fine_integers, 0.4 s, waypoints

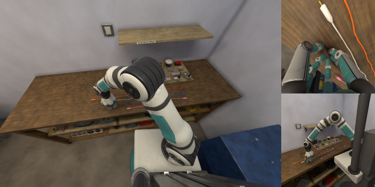R 394 414 20, 1 -2 -100, 13 -99 2, 27, tips 0 -34 148, 12 -3 150, 8 12 147, -9 12 147, -12 -3 150. Base. Camera 14 187 723, 58 -2 -81, -3 -100 0
39442,41436,2022,31120,2088,74,2655,0,-3399,14756,1193,-334,14987,845,1200,14682,-925,1201,14729,-1206,-340,14956,0,0,0

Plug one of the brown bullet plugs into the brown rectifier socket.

39489,41429,4089,31105,2089,82,2786,0,-3731,14637,793,-464,14766,868,1234,14646,-914,1219,14676,-404,-306,14524,-5,-1,-1
